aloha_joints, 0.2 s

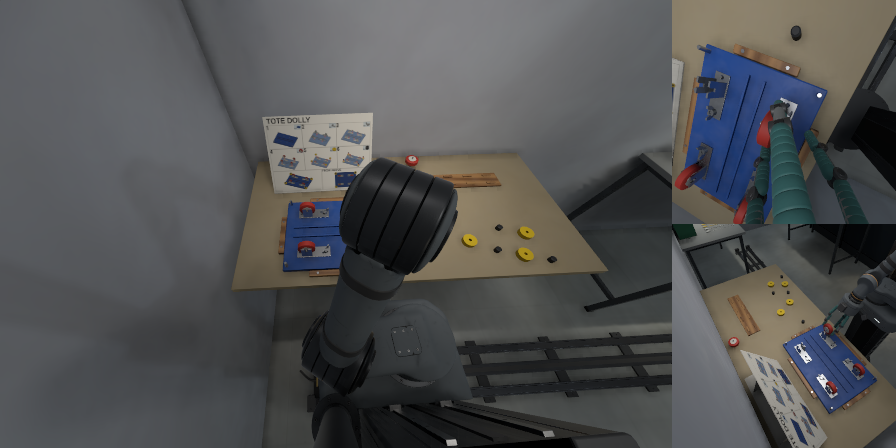R joints -93 128 14 138 37 13 -48, 357 -8 97, 35 -9 -93, -45 -89 -8, 69. Torso joints 732. Base. Camera 12 164 734, 56 -4 -83, -6 -100 0
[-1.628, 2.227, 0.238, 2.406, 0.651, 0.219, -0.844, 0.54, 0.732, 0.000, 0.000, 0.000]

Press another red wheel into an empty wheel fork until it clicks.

[-1.709, 2.276, 0.292, 2.377, 0.724, 0.184, -0.872, 0.46, 0.732, 0.000, 0.000, 0.000]
